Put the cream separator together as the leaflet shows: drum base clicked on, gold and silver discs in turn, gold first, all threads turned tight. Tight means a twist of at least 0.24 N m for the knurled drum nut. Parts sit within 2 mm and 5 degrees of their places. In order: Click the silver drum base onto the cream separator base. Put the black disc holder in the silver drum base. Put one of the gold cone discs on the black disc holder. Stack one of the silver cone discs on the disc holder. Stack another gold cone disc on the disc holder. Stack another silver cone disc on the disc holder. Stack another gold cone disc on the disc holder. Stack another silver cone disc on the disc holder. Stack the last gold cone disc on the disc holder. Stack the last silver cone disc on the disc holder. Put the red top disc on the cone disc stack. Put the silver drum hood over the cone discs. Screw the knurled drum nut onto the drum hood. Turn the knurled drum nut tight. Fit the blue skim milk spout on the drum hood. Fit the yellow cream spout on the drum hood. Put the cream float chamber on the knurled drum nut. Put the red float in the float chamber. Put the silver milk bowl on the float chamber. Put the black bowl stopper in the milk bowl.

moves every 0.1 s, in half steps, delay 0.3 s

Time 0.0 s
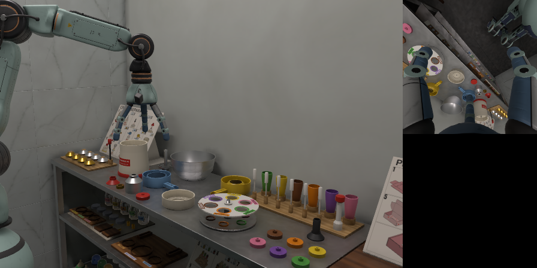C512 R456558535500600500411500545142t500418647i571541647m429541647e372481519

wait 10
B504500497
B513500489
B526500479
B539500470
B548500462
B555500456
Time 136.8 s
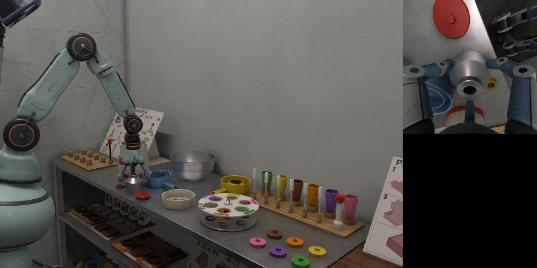C512 R431632635500600500404500528065t500460643i536520643m465520643e387496620

R500486500
R500468502
R498442510
R496422524500498500500
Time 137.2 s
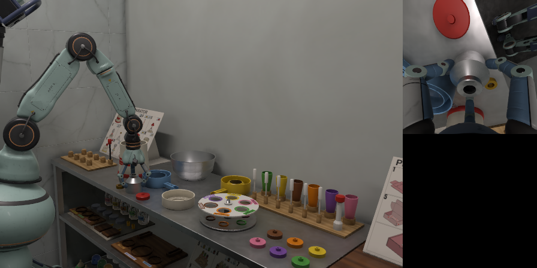C512 R431631635500600500404500528064t500460643i535520643m465520643e387495619

R494414542500496500500
R490414556
R488420568500498500500
R488426574
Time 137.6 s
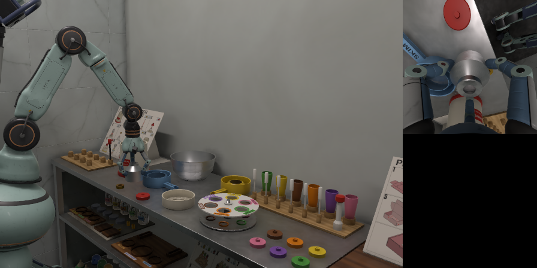C512 R430615640500600500403500526064t500460643i535520643m465520643e376488617

R488426578500498502500
R488428576500496502500
R488428576
R488428578
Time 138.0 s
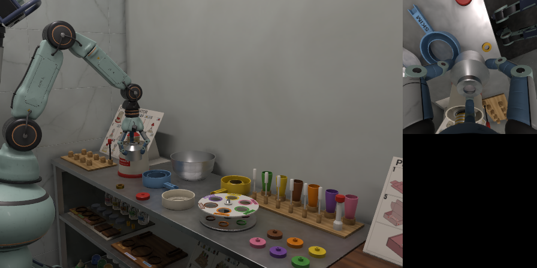C512 R427598656500600500403500525064t500460643i535520643m465520643e368485616

R488428576500498500500
R488428576500496500500
R488428578
R488434578502498502500
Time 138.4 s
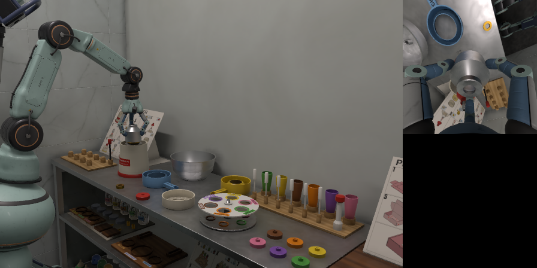C512 R424582673501600499403501523064t500460643i535520643m465520643e366485619

R488450578502496502500
R488474572
R492504548500498500500
R498522520
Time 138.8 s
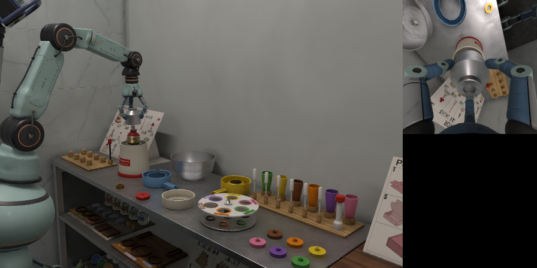C512 R421567690500600500402500521064t500460643i535520643m465520643e367488625

R500520504
R500510500
R500504500502498500500
hold
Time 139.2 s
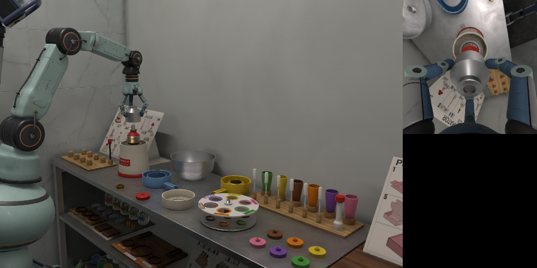C512 R420570697500600499402500520064t500460643i535520643m465520643e369490629

hold
hold
Rm520490494
hold
hold
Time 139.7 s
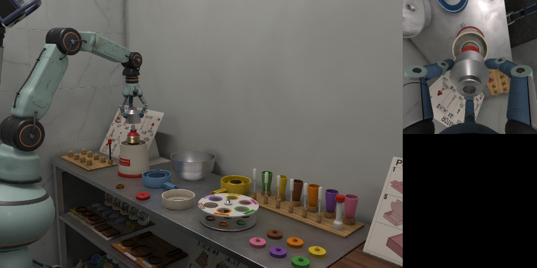C512 R420570697500600500402500519064t500460643i535520643m465520643e369490629

R498512498
R498528498
R500544498
R500554498
R500558500
R500556500
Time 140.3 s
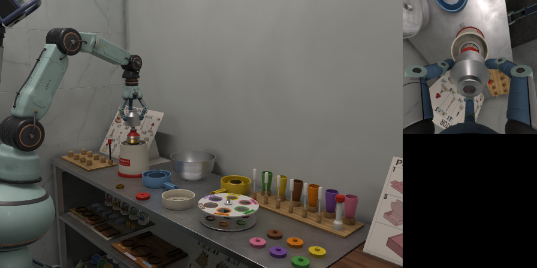C512 R420576697500600500402500519064t500460643i535520643m465520643e370490630

R500546500
R498536500
R498528500
R500524498
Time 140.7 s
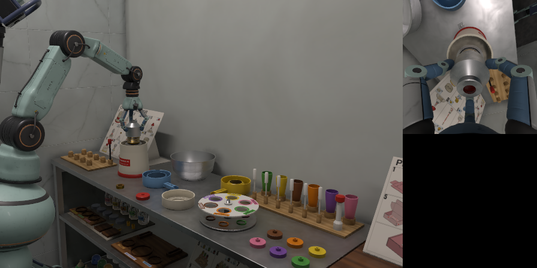C512 R420588697500600500402500519064t500460643i535520643m465520643e372493632

R500520500
R500516500
hold
R500502500
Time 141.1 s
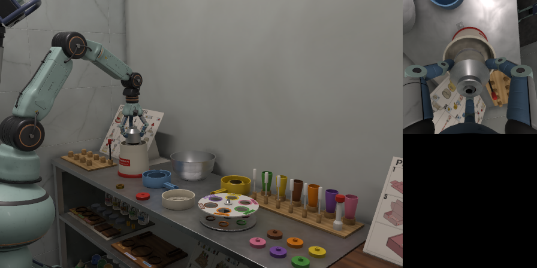C512 R420594697500600500402500519064t500460643i535520643m465520643e373494634

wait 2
Rt500512497i484492496m516492496
Rt500504499i495497499m505497499
Rt500499501i501500501m499500501
Rt500497503i503501503m497501503
Rt500495503i504502503m496502503
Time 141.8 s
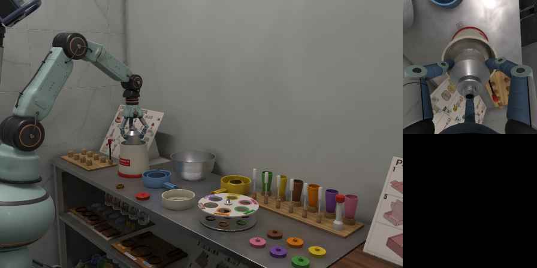C512 R420595697500600500402500519068t500458644i537521644m464521644e373494634

Rt500491503i507505503m493505503
Rt500493501i505504501m495504501
Rt500496500i503502500m497502500
R500498500
R500484500
R500466500
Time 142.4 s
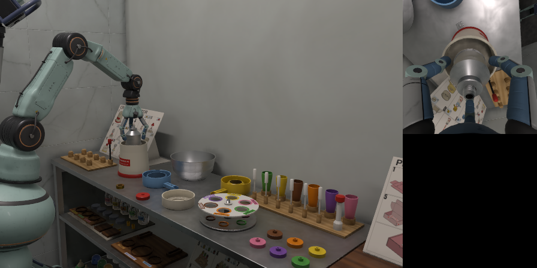C512 R420595697500600500402500519083t500450647i543525647m457525647e373494634

R500438500
R500412498t500506500i495497500m505497500
R498406486500498500500t500512493i489494493m510494493
R496416472500494500500t500512492i489494492m510494492
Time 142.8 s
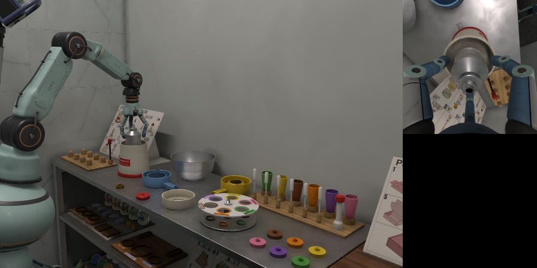C512 R420590697500600500402500519084t500450647i543525646m457525646e371492632

R494466444498492502500t500511489i489494487m511494487
R492524422498492502500t500505494i496498494m504498494
R490558418500494500500t500502497i497498495m503498495
R490570422500496500500
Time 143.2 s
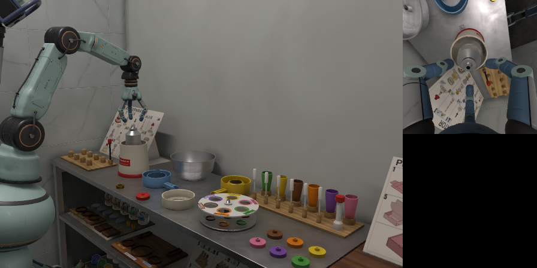C512 R419571692501600501401501516059t500462640i532519640m467519640e366487624

R492574428498496500500t500500499
R492576428498494500500t500502497
R490576430t500502500i496498498m504498498
R490574430500496500500t500500501i500500499m500500499
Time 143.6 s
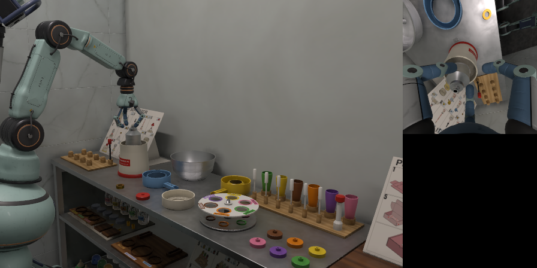C512 R417584674500600501401500512050t500466636i528516633m472516633e363484617

R492578432500496500500t500501499
R492582436498496498500i502501501
R492586444498496498500m499501501
R494590452500494500500
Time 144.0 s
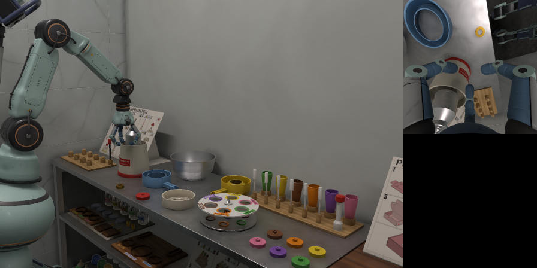C512 R416599661499600500400499509046t500467635i526515632m474515632e364484616

R496588464500494500500
R496580476
R496562486500498498500
R500538494
